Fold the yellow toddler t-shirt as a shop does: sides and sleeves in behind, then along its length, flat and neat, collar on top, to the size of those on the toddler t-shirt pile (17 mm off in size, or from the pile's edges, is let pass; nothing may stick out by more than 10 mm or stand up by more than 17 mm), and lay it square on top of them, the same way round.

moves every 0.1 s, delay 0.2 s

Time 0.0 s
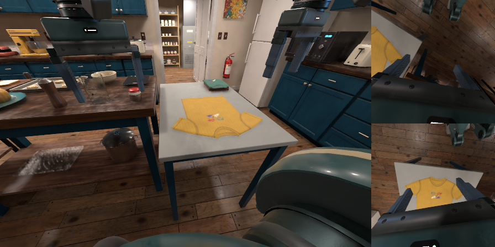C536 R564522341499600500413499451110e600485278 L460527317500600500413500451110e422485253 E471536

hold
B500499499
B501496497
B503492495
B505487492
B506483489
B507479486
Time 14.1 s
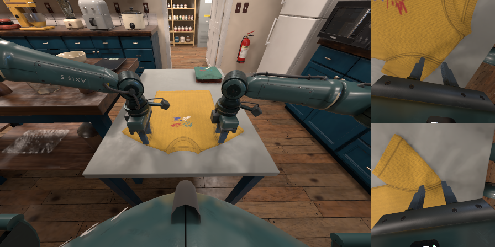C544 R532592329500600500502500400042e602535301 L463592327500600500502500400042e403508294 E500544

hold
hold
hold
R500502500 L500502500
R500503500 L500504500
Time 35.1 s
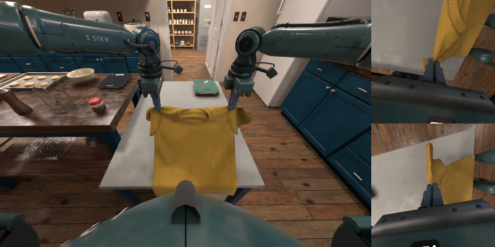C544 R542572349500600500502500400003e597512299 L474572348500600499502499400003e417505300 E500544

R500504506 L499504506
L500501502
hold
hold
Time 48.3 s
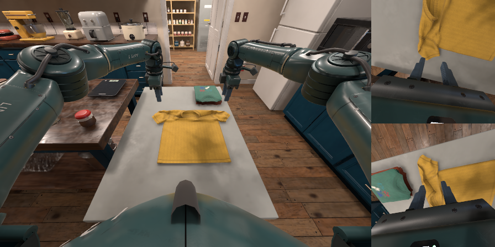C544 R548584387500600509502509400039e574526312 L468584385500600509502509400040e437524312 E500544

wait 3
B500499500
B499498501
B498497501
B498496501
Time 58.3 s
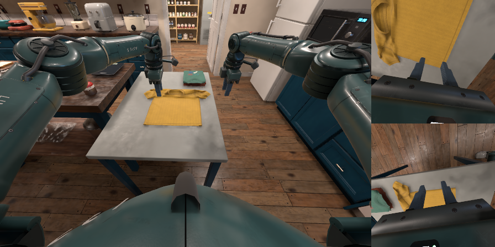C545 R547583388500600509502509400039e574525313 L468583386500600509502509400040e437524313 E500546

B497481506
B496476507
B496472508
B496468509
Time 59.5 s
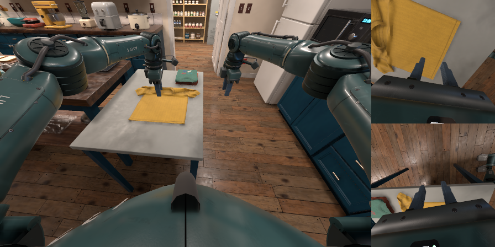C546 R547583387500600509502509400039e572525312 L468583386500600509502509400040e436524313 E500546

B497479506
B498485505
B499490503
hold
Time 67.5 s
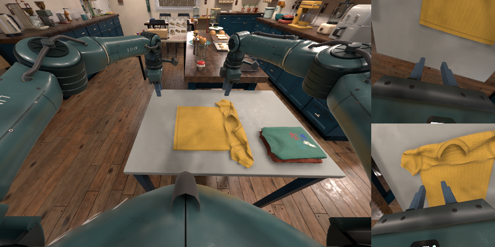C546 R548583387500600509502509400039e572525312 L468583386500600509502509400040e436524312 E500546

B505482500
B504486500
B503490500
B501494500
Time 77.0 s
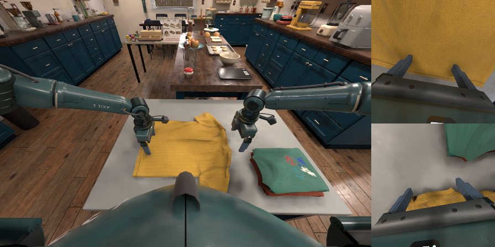C546 R558614337500600500500500400108e610529294 L459622336500600500501500400099e404529302 E500546

R499490501
R499492500
R499495500
hold
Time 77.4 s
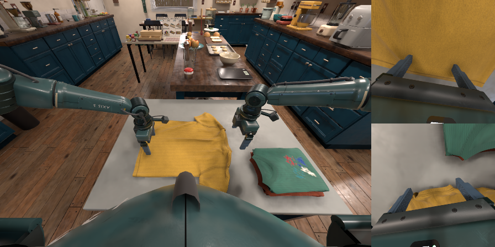C546 R557609337500600500500500400108e611527293 L459622336500600500501500400099e404529302 E500546

R499499500
hold
hold
R496499503500500500494
R491498506500500500482
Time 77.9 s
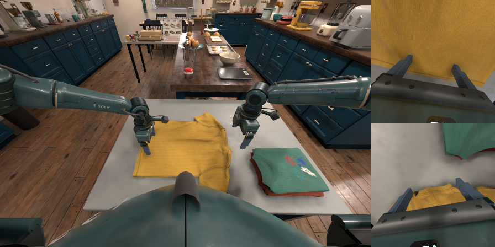C546 R557608337500600500500500400108e611526293 L459622336500600500501500400099e404529302 E500546

R486496508
R482495510500500500485e484495513
R480495511
R481494512500500500486
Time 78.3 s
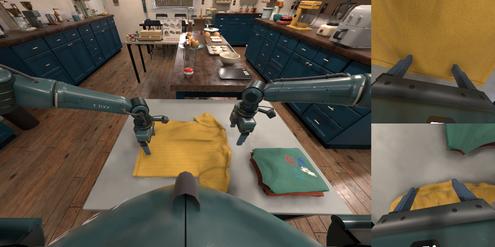C546 R554607339500600500500500400090e608526295 L459622336500600500501500400099e404529302 E500546

R481494512
R480494512500500500486
R480495511
R481495511501500500491
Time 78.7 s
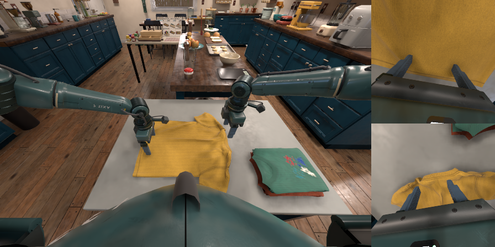C546 R545605344500600500500500400068e601525301 L459623336500600500501500400099e404529302 E500546

R485496509
R489497506
R494499503
hold
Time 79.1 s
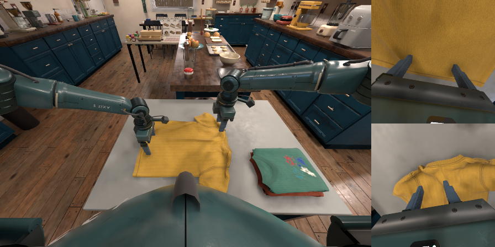C546 R538603348500600500500500400050e594525305 L459623336500600500501500400099e404529302 E500546

hold
R499504503
R498509507e493502504
R496516510
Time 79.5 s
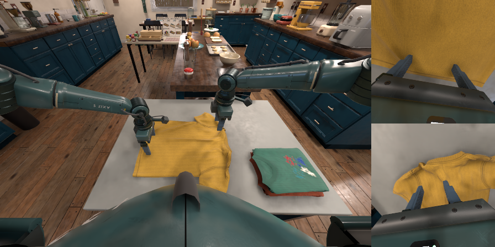C546 R536602349500600500500500400050e593525306 L459623336500600500501500400099e404529302 E500546

R495520512
R495522512
R496522512
R497523509
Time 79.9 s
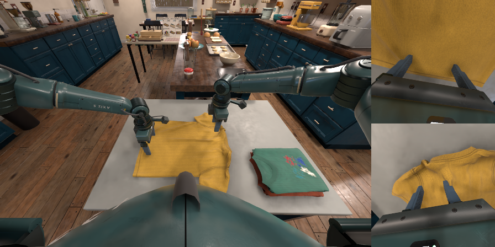C546 R534610353500600500500500400050e589528308 L459623336500600500501500400099e404529302 E500546

R499524506
R502520504
R503514502
R502506501
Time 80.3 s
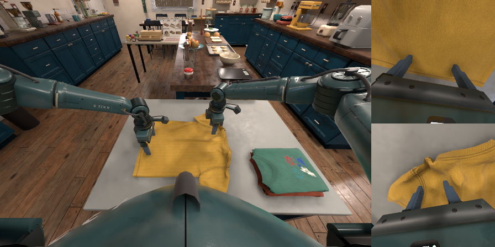C546 R533620357500600500500500400050e584535310 L459623336500600500501500400099e404529302 E500546

R501502500
hold
hold
R502500501499500500503
R504500502499500500506e501497500
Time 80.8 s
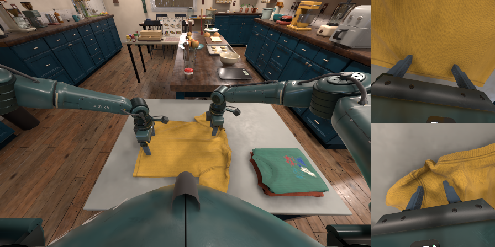C546 R534622357500600500500500400050e584537310 L459623336500600500501500400099e404529302 E500546

R506500502500500500500
R508500503500500500504
R510501503
R510500503500500500504
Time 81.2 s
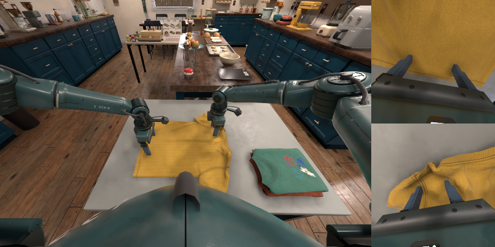C546 R536623358500600500500500400060e584537310 L459623336500600500501500400099e404529302 E500546

R509500502
R509500502500500500503
R510500503
R510500503500500500504
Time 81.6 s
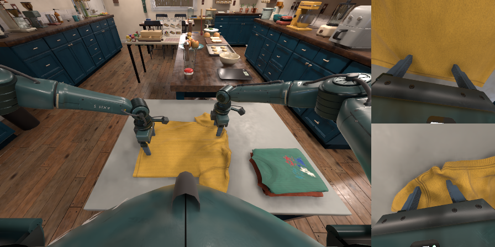C546 R540623359500600500500500400067e587537309 L459623336500600500501500400099e404529302 E500546

R509500502
R509501502500500500503
R510501503
R510500502
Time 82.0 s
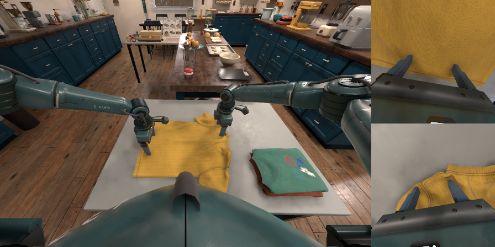C546 R544623360500600500500500400074e589538308 L459623336500600500501500400099e404529302 E500546

R510500502
R509500502500500499504
R509501502
R510501502
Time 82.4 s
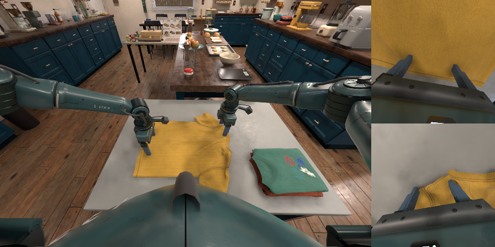C546 R548623361500600500500500400078e591538307 L459623336500600500501500400099e404529302 E500546

R510500502
R510500502500500500504e504497499
R509501502
R509500502
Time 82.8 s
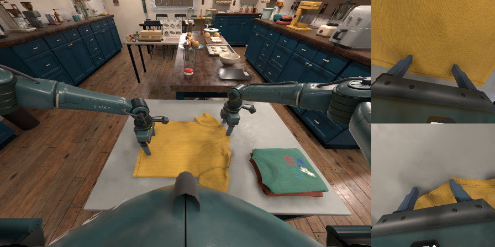C546 R553623362500600500500500400082e593538307 L459623336500600500501500400099e404529302 E500546

R510500501
R510500501500499500503
R507501501
R505501501500500500500
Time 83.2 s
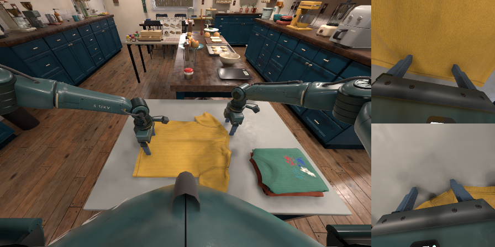C546 R557622363500600500500500400085e595537306 L459623336500600500501500400099e404529302 E500546

hold
hold
hold
R499493499500500500497
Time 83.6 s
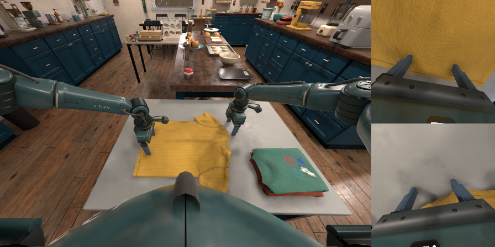C546 R559623363500600500501500400085e596538305 L459623336500600500501500400099e404529302 E500546

R499485496500500500492
R497478491
R495475485500500500493
R492477480e510481492
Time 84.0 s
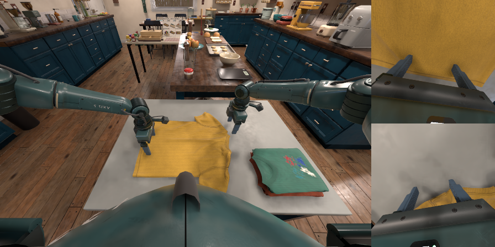C546 R559618361500600500501500400077e597536304 L459623336500600500501500400099e404529302 E500546

R488481478500500500495
R483485476
R480488476499500500496
R479491476
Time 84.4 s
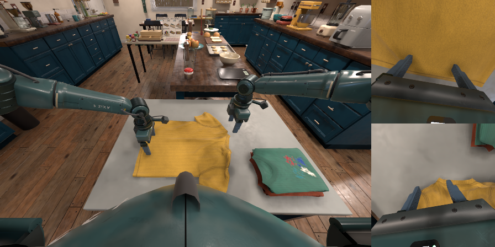C546 R554609352500600501501501400065e602528301 L459623336500600500501500400099e404529302 E500546

R478492477500500500496
R477493477
R478494477e496491501
R482495481
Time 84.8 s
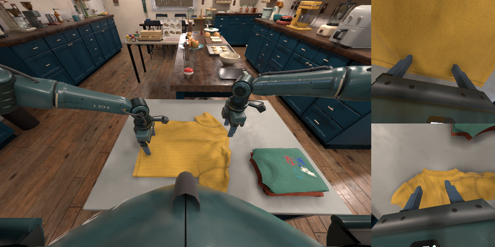C546 R547605343500600500501500400057e602525300 L459623336500600500501500400099e404529302 E500546

R487497487
R493498493
hold
hold
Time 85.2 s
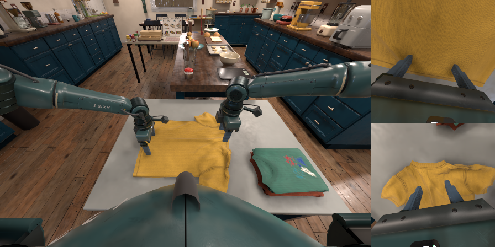C546 R539602334501600500501500400057e600522301 L459623336500600500501500400100e404529302 E500546

hold
R497504495
R495507489
R492509483500500501500
R490511478
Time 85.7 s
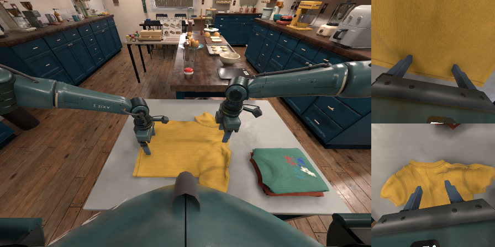C546 R538603333501600500501500400057e600522301 L459623336500600500501500400099e404529302 E500546

R490513476
R489514476e495501504
R489515477
R490517479
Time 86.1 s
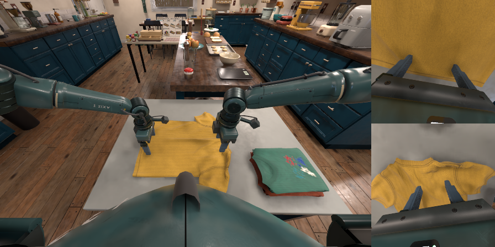C546 R534607324500600500501500400057e600524301 L459623336500600500501500400099e404529302 E500546

R494521484
R497525490
R500522495
R501516498
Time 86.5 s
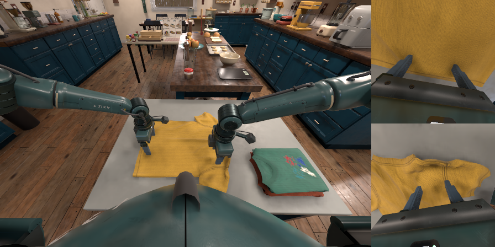C546 R531615315500600500500500400057e597527304 L459623336500600500501500400099e404529302 E500546

R501509500
hold
R501500500500500500497
hold
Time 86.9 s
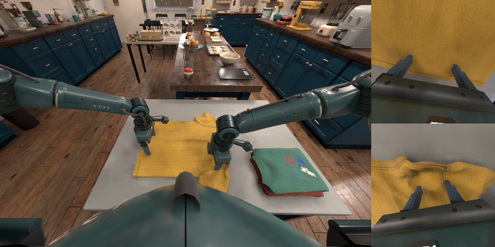C546 R531622314500600500500500400057e596531305 L459623336500600500501500400099e404529302 E500546

R500500501
hold
hold
hold
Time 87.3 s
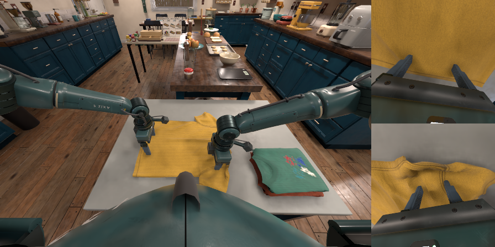C546 R531622314500600500500500400054e596531305 L459623336500600500501500400099e404529302 E500546

hold
R502500500500500500503
R504500499500500500504
R507500499
R509500499
R510501499
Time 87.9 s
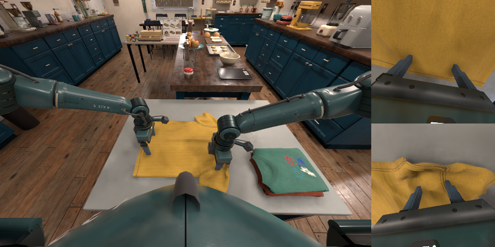C546 R532622314500600500500500400058e597531304 L459623336500600500501500400099e404529302 E500546

R509501499500500500503
R509500499
R510500499
R510500500e506496495
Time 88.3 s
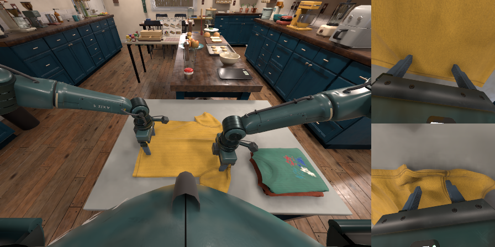C546 R536622313500600500500500400061e601531302 L459623336500600500501500400099e404529302 E500546

R510500500500500500504
R509500499
R510501499e509504493
R510500499e510506492
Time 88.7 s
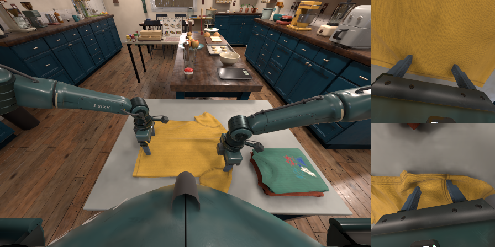C546 R540622313500600500500500400064e604530299 L459622336500600500501500400099e404529302 E500546

R510500499500500499503
R509500499
R509500500
R510500500
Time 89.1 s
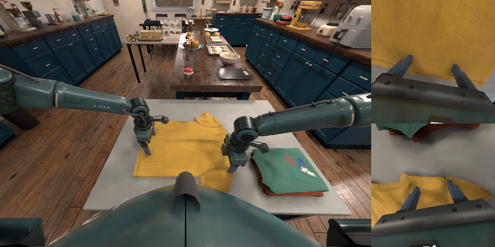C546 R544622312500600500500500400068e608531296 L459623336500600500501500400099e404529302 E500546

R510501499e510504491
R510501499
R509500499500500500504
R509500500
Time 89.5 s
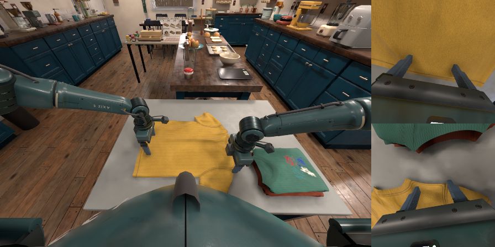C546 R549622312500600500500500400068e612532293 L459623336500600500501500400099e404529302 E500546

R510500500e508505491
R510500500e509506490
R510500499499500500503e508502491
R509500499
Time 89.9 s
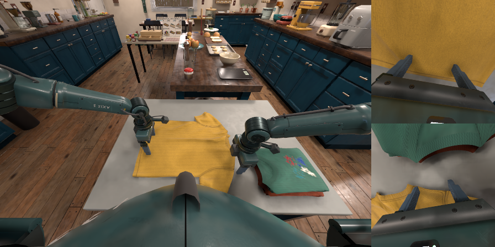C546 R553622312500600500501500400072e616533289 L459623336500600500501500400099e404529302 E500546

R509500500
R508501499
R506500500
R502500500
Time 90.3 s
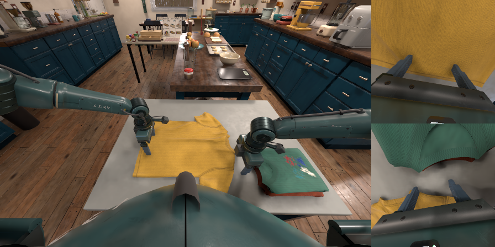C546 R557622312500600500501500400075e619534286 L459623336500600500501500400099e404529302 E500546

hold
hold
hold
R500492501
R499484502500500500495
